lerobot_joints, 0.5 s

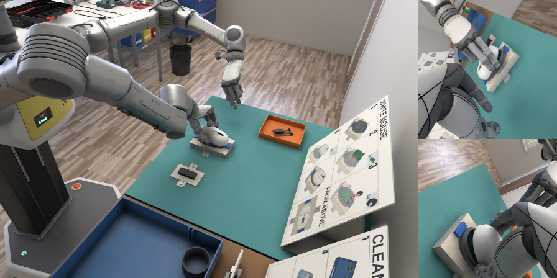R joints 120 33 -130 100 -6 -4 101, 637 94 47, 42 -1 -91, 12 99 4, 56, tips 15 28 133, 25 105 134, 8 95 137, -11 46 60. L joints 85 72 -92 77 -31 55 71, 698 266 88, 40 -12 -91, 20 98 -4, 8, tips 16 -33 135, 17 -68 136, 7 -47 80, -11 -43 71. Torso joints 530. Base. Camera 782 -653 661, -15 76 -64, 97 23 5
{"right_j1.pos": 119.7, "right_j2.pos": 33.3, "right_j3.pos": -129.9, "right_j4.pos": 99.9, "right_j5.pos": -6.4, "right_j6.pos": -4.1, "right_j7.pos": 101.1, "right_grip.pos": 54, "right_thumb_x.pos": 15.0, "right_thumb_y.pos": 27.9, "right_thumb_z.pos": 132.9, "right_index_x.pos": 24.6, "right_index_y.pos": 104.7, "right_index_z.pos": 134.3, "right_middle_x.pos": 8.4, "right_middle_y.pos": 95.5, "right_middle_z.pos": 137.4, "right_ring_x.pos": -11.1, "right_ring_y.pos": 46.4, "right_ring_z.pos": 60.3, "left_j1.pos": 84.6, "left_j2.pos": 71.8, "left_j3.pos": -91.8, "left_j4.pos": 77.2, "left_j5.pos": -31.0, "left_j6.pos": 55.0, "left_j7.pos": 71.2, "left_grip.pos": 8, "left_thumb_x.pos": 15.6, "left_thumb_y.pos": -33.1, "left_thumb_z.pos": 134.9, "left_index_x.pos": 16.9, "left_index_y.pos": -67.9, "left_index_z.pos": 135.7, "left_middle_x.pos": 6.6, "left_middle_y.pos": -46.7, "left_middle_z.pos": 80.1, "left_ring_x.pos": -10.7, "left_ring_y.pos": -43.1, "left_ring_z.pos": 70.9, "t1.pos": 530.4, "forward.pos": 0.0, "left.pos": 0.0, "turn_left.pos": 0.0}

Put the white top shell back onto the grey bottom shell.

{"right_j1.pos": 118.1, "right_j2.pos": 33.6, "right_j3.pos": -128.9, "right_j4.pos": 98.6, "right_j5.pos": -5.7, "right_j6.pos": -1.4, "right_j7.pos": 100.9, "right_grip.pos": 39, "right_thumb_x.pos": 17.7, "right_thumb_y.pos": 42.4, "right_thumb_z.pos": 128.9, "right_index_x.pos": 24.6, "right_index_y.pos": 105.0, "right_index_z.pos": 134.3, "right_middle_x.pos": 8.2, "right_middle_y.pos": 79.2, "right_middle_z.pos": 135.2, "right_ring_x.pos": -11.1, "right_ring_y.pos": 46.4, "right_ring_z.pos": 60.6, "left_j1.pos": 84.6, "left_j2.pos": 71.8, "left_j3.pos": -91.8, "left_j4.pos": 77.1, "left_j5.pos": -31.0, "left_j6.pos": 55.0, "left_j7.pos": 71.2, "left_grip.pos": 8, "left_thumb_x.pos": 15.6, "left_thumb_y.pos": -32.3, "left_thumb_z.pos": 134.9, "left_index_x.pos": 16.3, "left_index_y.pos": -68.1, "left_index_z.pos": 135.7, "left_middle_x.pos": 6.5, "left_middle_y.pos": -46.8, "left_middle_z.pos": 80.2, "left_ring_x.pos": -10.8, "left_ring_y.pos": -43.8, "left_ring_z.pos": 70.5, "t1.pos": 530.4, "forward.pos": 0.0, "left.pos": 0.0, "turn_left.pos": 0.0}
